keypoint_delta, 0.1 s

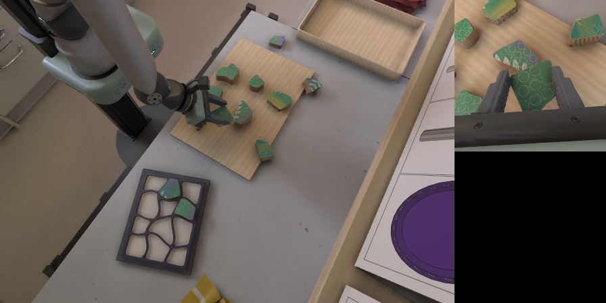R -28 655 346, 69 72 10, 14 0 -99, 49. Camera 758, -3 94 33, 100 3 0

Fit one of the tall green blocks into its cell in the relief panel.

R481500468511500461490500485
